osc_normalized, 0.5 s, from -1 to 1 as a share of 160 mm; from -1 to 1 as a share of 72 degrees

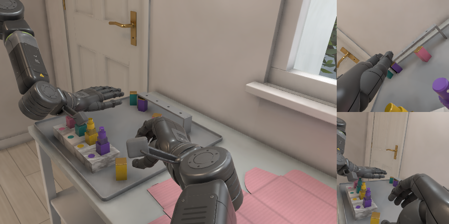R 430 -185 159, -8 71 -70, 66 57 50, 36, tips 15 21 124, 21 72 125, 4 72 125, -12 73 122, -28 75 109. L 514 118 73, 42 22 -88, -87 -18 -46, 30, tips 55 -104 74, 27 -143 97, 5 -154 102, -17 -144 97, -40 -123 85. Base. Camera 149 -551 472, 62 65 -44, 74 -68 5

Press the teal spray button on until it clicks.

[0.002, -0.001, -0.001, 0.000, 0.000, 0.000, 0.24, 0.000, 0.000, 0.000, 0.000, 0.000, 0.000, 0.000, 0.000, 0.000, 0.000, 0.000, 0.000, 0.000, 0.000, 0.000, 0.001, 0.090, -0.067, 0.023, 0.005, -0.002, 0.38, 0.000, 0.000, 0.000, 0.000, 0.000, 0.000, 0.000, 0.000, 0.000, 0.000, 0.000, 0.000, 0.000, 0.000, 0.000, 0.000, 0.000, 0.000]
